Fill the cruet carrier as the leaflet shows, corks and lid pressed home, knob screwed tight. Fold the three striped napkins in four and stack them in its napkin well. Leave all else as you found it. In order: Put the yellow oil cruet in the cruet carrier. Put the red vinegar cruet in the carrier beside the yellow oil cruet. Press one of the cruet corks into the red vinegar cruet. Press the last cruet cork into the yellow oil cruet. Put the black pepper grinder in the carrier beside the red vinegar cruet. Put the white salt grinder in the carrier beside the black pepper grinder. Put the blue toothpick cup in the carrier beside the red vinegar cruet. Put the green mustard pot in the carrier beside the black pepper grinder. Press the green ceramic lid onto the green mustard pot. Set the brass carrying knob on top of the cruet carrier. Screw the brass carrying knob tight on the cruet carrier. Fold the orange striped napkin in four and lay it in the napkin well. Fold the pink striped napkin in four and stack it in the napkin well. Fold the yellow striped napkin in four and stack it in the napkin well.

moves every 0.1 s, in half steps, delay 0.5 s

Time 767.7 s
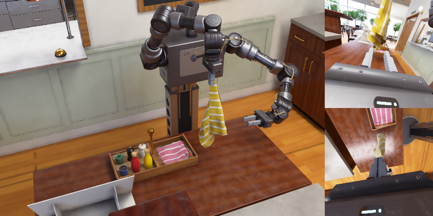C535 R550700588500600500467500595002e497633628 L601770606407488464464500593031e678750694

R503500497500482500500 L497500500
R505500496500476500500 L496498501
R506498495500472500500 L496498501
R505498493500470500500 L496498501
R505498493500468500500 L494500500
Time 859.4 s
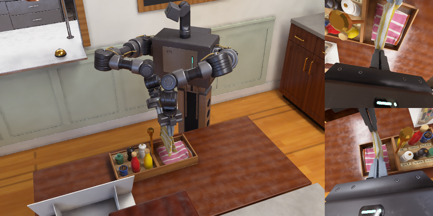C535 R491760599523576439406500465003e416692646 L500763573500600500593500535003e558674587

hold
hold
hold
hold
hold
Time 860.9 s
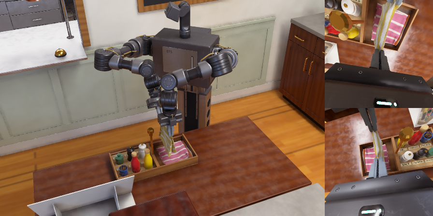C535 R491760599523576439406500465003e416692646 L500763573500600500593500535003e558674587

R491502492489502512500 L488496492490502513500
R488502489488502513500 L485494489489502515500
R488502489488502513500 L488496489486500514500
R488502489486500514500 L487496490486500514500
R488502492486500517500 L488496492485500516500
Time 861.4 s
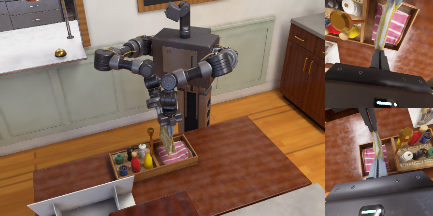C535 R490761598522575438406498465003e417691646 L500762573499600498593502535003e559674587

R488504492486500517500 L486496493486500517500
R491504492487500516500e538476489 L490496495485500516500
R492504494490500513500e533472493 L493496495489500512500
R495502497494500508500e526472496 L495498497494500508500
hold
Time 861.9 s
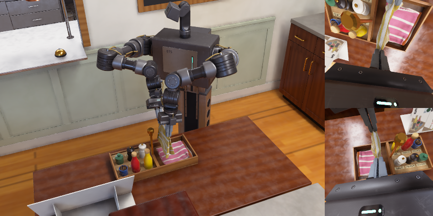C535 R488761596513570430407484466003e422690643 L497761570487598488593516534003e565674585

R496500501498500501500 L497500500498500501500
R498500501
hold
hold
hold
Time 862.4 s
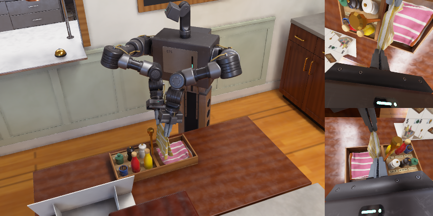C535 R486762594506565425410471468003e428685641 L495761569477595480590529532003e569675584

hold
hold
hold
hold
hold
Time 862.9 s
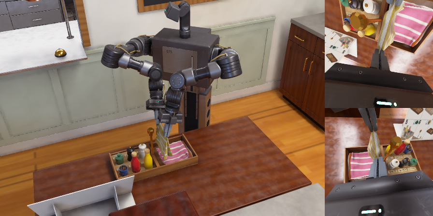C535 R485762595506565424410471468003e429685641 L495761569477595479590529532003e569675585

hold
hold
hold
hold
hold
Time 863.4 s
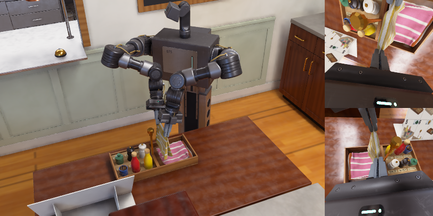C535 R486762595506565424410471468003e429685641 L495761569477595479590529532003e569675585

R500502500 L501502502
R500504500 L500504500
R497508500 L500508500498500501500
R497512500500500503500 L497512500
R496512498 L496514498
R496512498 L493512498500500503500
R492510496498500501500 L492510496
R490510498498500504500 L492508496498500504500
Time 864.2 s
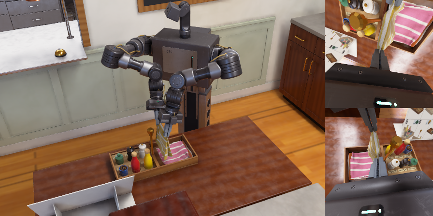C535 R485763594506565424410471468003e428686641 L495761569476595479590529532003e569675584

R487508498497500505500 L489508496497500505500
R486506496498500507500 L487506498498500507500
R485504495498500507500 L486506496498500507500
R484504493498500507500 L485506495498500507500
R484506493497500505500 L484506493498500507500
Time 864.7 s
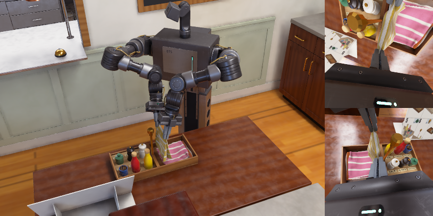C535 R484766594505565424411469468003e428688641 L493764568475594478590531531003e568678583

R485508495497502505500 L485506495498500507500
R486508496497500505500 L486506496497500505500
R488506495498500507500 L488506495497500505500
R488506495498500507500 L488506495497500505500
R487506498 L488506495498500507500
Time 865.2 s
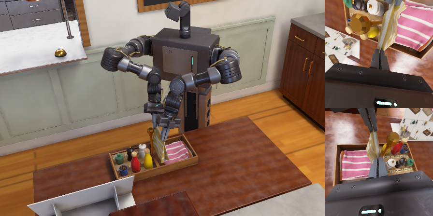C535 R480767593501564423412463469003e427689641 L490766567470592477588537531003e568680583

R490506498498500504500 L490506498
L494504500
hold
R500500500
hold
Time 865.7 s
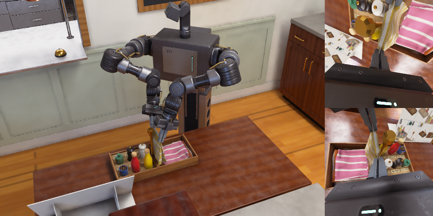C535 R477769591498562422414459469003e427691641 L487768566465590475586541530003e568683582

L500500500
hold
hold
hold
hold
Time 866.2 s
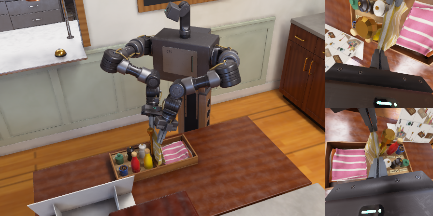C535 R476769591497562421415458470003e427691641 L486768566465590475585542530003e568684582

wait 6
L497500500
R498500501 L496500498
R498502501 L493502498
R497504500 L493502498
R499506498 L493504498
R500508500 L495504497
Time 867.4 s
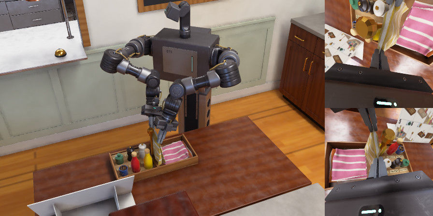C535 R476769591497562421415458470003e427691641 L486768566465590475585542530003e568684582

R500508500 L496506498
R500508500 L497506500
R500508500 L500508500
R501512502 L500510500
R501514502 L500512500
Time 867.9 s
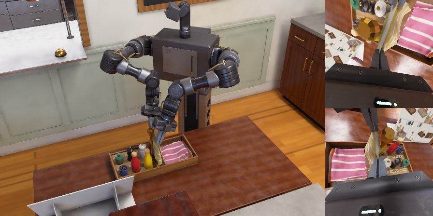C535 R476770591497562421415458470003e426692641 L484769565465590475586542530003e566684582

R500518500 L500516500e497504500
R500518500 L501516502
R498514501 L501514502
R498508501 L498508501
hold
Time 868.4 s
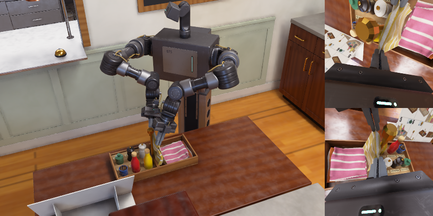C535 R476773591497562421415458470003e426695640 L484771565465590475585542530003e566686581

hold
hold
hold
R504500502 L504500502
R507500502 L507498502
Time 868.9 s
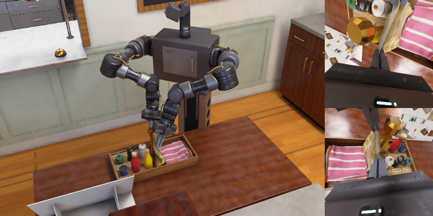C535 R476776591497562421415458470003e425698640 L484774565465590475585542530003e565687581

R511498504 L512498505
R515498505 L516498507
R519498507 L521500509
R519500507e535488489 L522498507
R519498507e536482490 L521498506
R519498507e542476491 L519500507
R518500509e540478492 L519500507
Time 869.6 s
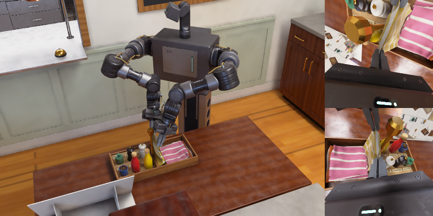C535 R478776592497562421415458470003e428697639 L486774566465590475586542530003e567687581

R516500507e543480492 L521500509
R518500506e539484493 L519500507
R516502507 L519502507
R519504507 L519504507
R518504509501502502500e542490493 L519506507501500502500
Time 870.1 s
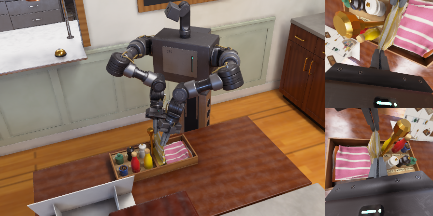C535 R482776593498562421415458470003e437694636 L491774568464590475585542530003e571686580

R518506506e543484495 L519508507
R518506506e544482497 L519508507
R518508506e537490497 L519508507
R516508507503500500500 L516508507502502499500
R515508508 L516508507503502500500
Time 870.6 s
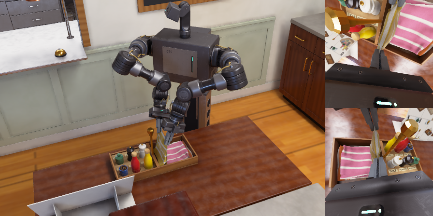C535 R487777595497562422415458470003e446691635 L495774569464590475585542530003e576686580

R516510507 L518510509
R516512507502502499500 L519512507503500500500
R518512506503502500500 L519512507
R516512507503502500500 L518514506503502500500
R516512507 L516514507502502499500
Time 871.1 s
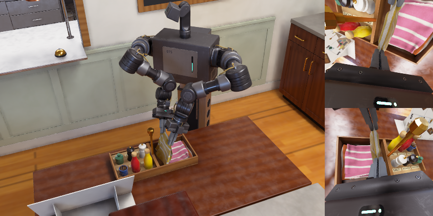C535 R491778596497563423415458469003e454689634 L500776571464590476586542530003e580688580

R515514505502500499500 L516514507503502500500
R515514505503500500500 L516514507
R512512505 L512512505503500500500
R508506504 L508508504502500499500
R503502503502502499500
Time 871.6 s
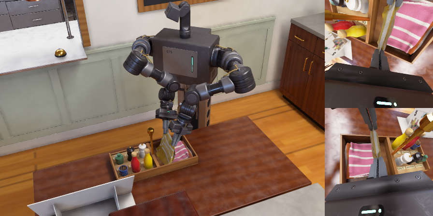C535 R495781598496564424414459470003e460692633 L504780572464591478586542530003e584690579

hold
R500500500 L498500501
hold
hold
hold
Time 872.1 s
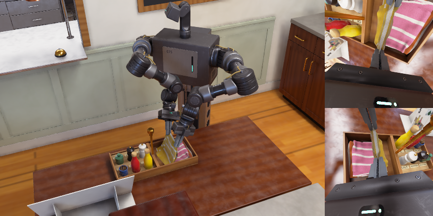C535 R497783599496566425414459469003e462694633 L507782573464591480586541531003e587692579

R501502502 L501502502
R505506503 L505506503
R510512505502500499500 L511514504502502499500
R516518507504500499500 L515520505503502497500
R519520507506502498500 L518522506505502496500
R519520507506502498500 L516522507505500496500e504506499
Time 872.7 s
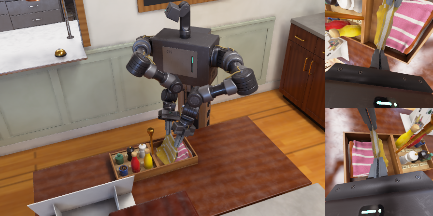C535 R497784599496566425414460470003e462694633 L507782573464591480586541531003e587692579

R516518507505502496500 L516520507e507506499
R515520508505502496500 L515520508503500497500e504508499
R515520508505502496500 L515520508505502496500
R516518507505500496500 L514520507505502496500
R516518507505500496500 L515520505505502496500
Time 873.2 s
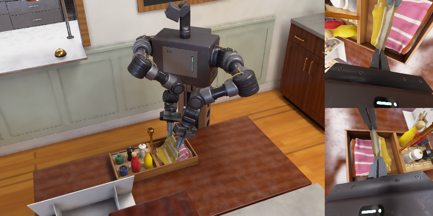C535 R501787600496568427413461469003e465697632 L510786574466592482587538531003e588694578

R514518507505500496500 L515520505505500496500
R514518507505500496500 L514520507506500495500
R514516507506502495500 L514520507505500493500
R514516507505502493500 L512518505505502493500
R512516505505500493500 L512516505503502495500
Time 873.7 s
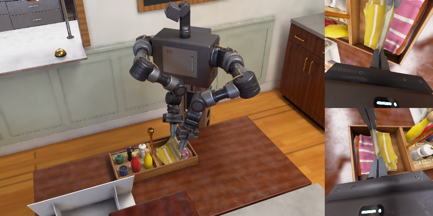C535 R505792601497571429412465469003e466701632 L514791576468594485588535531003e589697578

R511514504505500493500 L512516505505500493500
R510512505505500493500e477522501 L510514505504500492500
R511510507505500490500e469528500 L510514505505500490500
R510510505504500489500e464532501 L508512506504500489500
R508510504505500488500e467526502 L510512505504500489500
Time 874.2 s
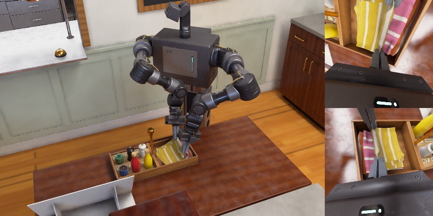C535 R508796603500574432410471468003e465704631 L517796577472595489590530532003e589699578

R508510504505500488500e469520500 L508510504504500489500e475494498
R510508505507500489500e467520502 L508510504505500488500e475494498
R508504504505500490500e466524503 L504506502504500489500e472492498
R504508505504500492500e467532504 L507510505502500490500
R501504502502500493500e471524503 L503506503502500493500
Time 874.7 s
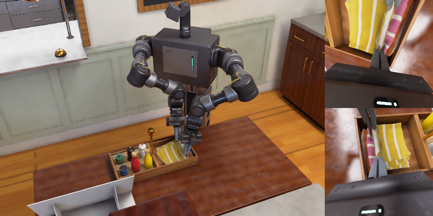C535 R510799604505576435408478467003e459710631 L519799579479598493592522533003e586700578

Re483518504
R501500502
hold
hold
hold
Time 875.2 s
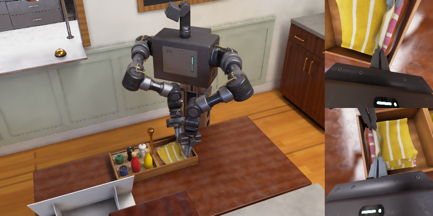C535 R512801605511578438407487467003e451716632 L521801579488599495593513533003e580699578

R500500500500500500514 L500500500500500500514
hold
hold
hold
hold
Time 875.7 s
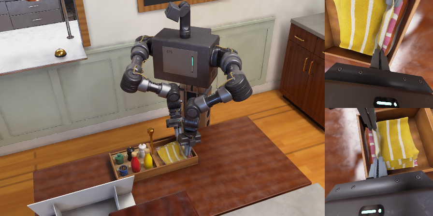C535 R512801605512578439406488467003e450717632 L521801579489599496594512533003e580699578

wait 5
L500498500
R501498502502500499500
R501496502502500496500 L501494502500500497500
R501492502502500496500 L503492503502500496500
R503490500502500496500 L503490503503500495500
R504490502502500496500 L503490500503500495500
R504490502502500493500 L503490500
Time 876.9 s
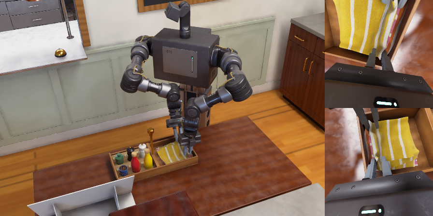C535 R512801605512578439406488467017e450717632 L521801579489599496594512533017e580699578

R504488502 L506490500500500494500
R504486502502500496500 L504488502
R504486502502500496500 L504486502502500496500
R503486503502500496500 L504484502502500496500
R504484502502500496500 L504482502502500496500
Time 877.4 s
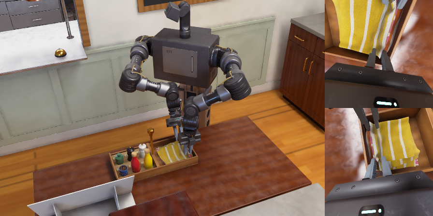C535 R513799605515579440406493467017e448716633 L522799579493600498594508534017e579697578

R504482502 L503482503502500496500
R504480502502500496500 L503480503502500496500
R504478502 L504478502502500496500
R503474500502500496500 L504476502
R504472502500500497500 L503472500500500497500
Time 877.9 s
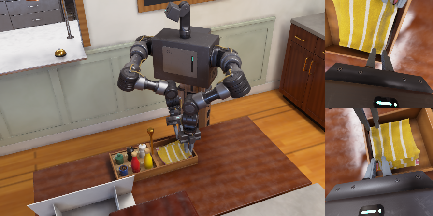C535 R514795605518579441406496466017e446714633 L523796580496600499594504534017e578694578

R503470503500500497500 L504470502500500497500
R503464503 L503464503
R501460502 L501458502
R503454500 L501454502e508462509
R503452500 L503452500
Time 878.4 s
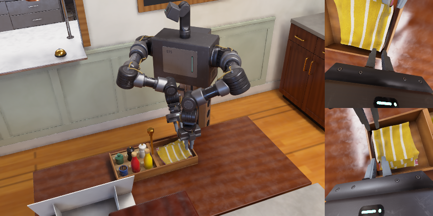C535 R515790606520579442406499467017e445710633 L524791580499600500594501534017e578690579

R503458500 L501460502
R500472500 L501472502
R500486500 L500486500
hold
hold
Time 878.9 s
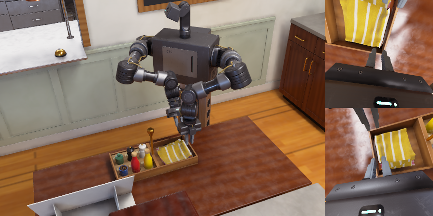C535 R515780606521579442406500466017e446702633 L524781580500600500594501534017e579683581

hold
hold
R500498500500500500540 L500496500500500500540
R500494500500500500540 L500492500500500500540
R498486501500500500540 L503486500500500500540
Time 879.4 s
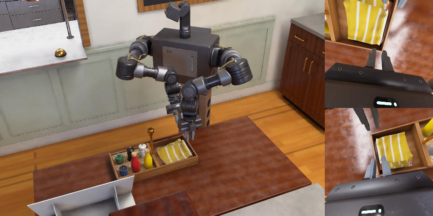C535 R516776606521579442406500466017e446699634 L525777580500600500594500534017e580680582

R498478501500500500540 L505480503500500500540
R497474503500500500540 L508474504500500500540
R498472504500500500540e500466506 L510470505500500500540
R498472504500500500540e500468506 L512470505502500499536
R498470504500500500533e500468506 L512470508
R497470503e498468507 L515468508
R495468504e501456510 L516468510
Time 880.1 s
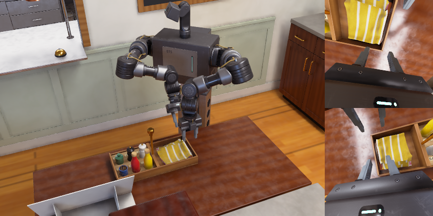C535 R515773606521579442406500466055e445696634 L525774581500600500594500534067e581678582

R495468504e502446514 L518466511
R495466504e502450514 L519464513
R494464505 L521462516
R491462508 L526460518
R488462508 L528458521
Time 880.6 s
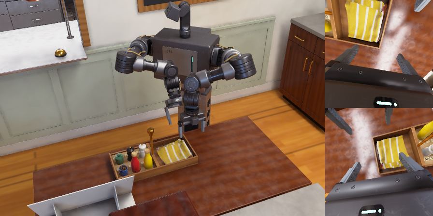C535 R515767607521579442406500466110e445687636 L528767582500600500594500534110e585673584

R488460508 L532458522
R487458506 L535456526
R488460508 L536456527
R490468506 L529464522e532474522
R493478504 L519476516
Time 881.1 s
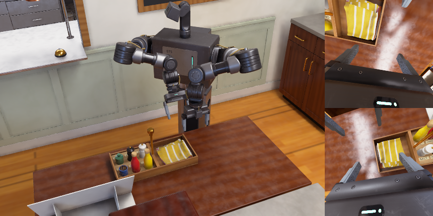C535 R513758608521579442406500466110e444677639 L533758585500600500594500534110e592667587

R496490501 L508490506
L501496502500500500500
hold
L500500500
hold
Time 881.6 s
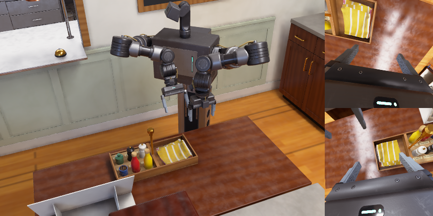C535 R511749610521579442406500466110e441671643 L541748591500600500594500534110e601662592

hold
hold
hold
hold
hold
